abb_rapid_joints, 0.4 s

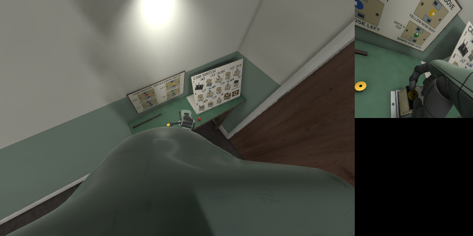R joints 25 -8 103 6 -56 -9, 501 -157 73, 3 -1 -100, 95 -31 3, 1, tips 10 41 129, 35 70 131, 8 53 85, -13 49 75. Torso joints 805. Camera 91 -14 965, 44 -10 -89, -22 -98 0
MoveAbsJ [25.0,-8.4,102.5,5.5,-55.6,-8.6], vmax, fine, tool0;
g_MoveTo 0.8;
Set_thumb [10.3,41.4,128.7];
Set_index [35.0,69.6,131.0];
Set_middle [8.2,53.0,84.8];
Set_ring [-13.4,49.5,74.9];
Set_torso [804.9];

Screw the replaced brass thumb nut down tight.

MoveAbsJ [25.0,-8.4,102.5,5.6,-55.5,-8.6], vmax, fine, tool0;
g_MoveTo 0.0;
Set_thumb [20.9,45.1,126.0];
Set_index [27.0,64.8,127.4];
Set_middle [8.2,53.0,84.0];
Set_ring [-13.4,49.5,75.0];
